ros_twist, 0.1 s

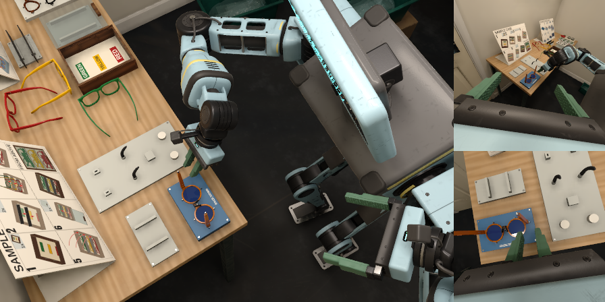R 501 -144 92, 45 5 -89, 12 -99 1, 24. L 337 213 398, 59 -68 -42, -77 -63 -6, 110. Base. Camera 592 323 1122, -17 -41 -90, -90 43 -2

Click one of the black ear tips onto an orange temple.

right_twist: {linear: {x: 0.090, y: -0.158, z: 0.034}, angular: {x: 0.00, y: 0.00, z: 0.00}}
right_gripper: {position: 0.024}
left_twist: {linear: {x: 0.000, y: 0.000, z: 0.000}, angular: {x: 0.00, y: 0.00, z: 0.00}}
left_gripper: {position: 0.110}
cmd_vel: {linear: {x: 0.000, y: 0.000}, angular: {z: 0.00}}
